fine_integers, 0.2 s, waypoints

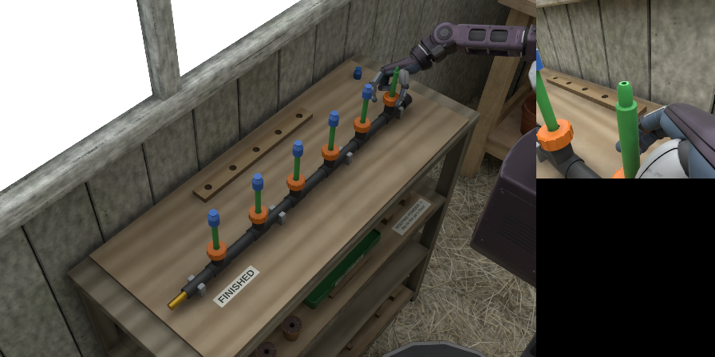R 498 -230 974, -25 66 -71, 93 36 0, 43, tips 13 10 105, 20 66 105, 5 65 105, -9 35 55, -18 33 50. Base. Camera -67 816 1960, 45 -50 -74, -74 -67 1
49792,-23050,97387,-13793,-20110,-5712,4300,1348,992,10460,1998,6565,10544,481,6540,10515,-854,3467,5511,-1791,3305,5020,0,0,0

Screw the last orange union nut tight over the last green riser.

47413,-24523,97332,-13740,-20067,-5719,3241,1539,2031,10388,1994,6513,10548,480,6497,10522,-849,3409,5521,-1751,3310,4977,43,-1,6
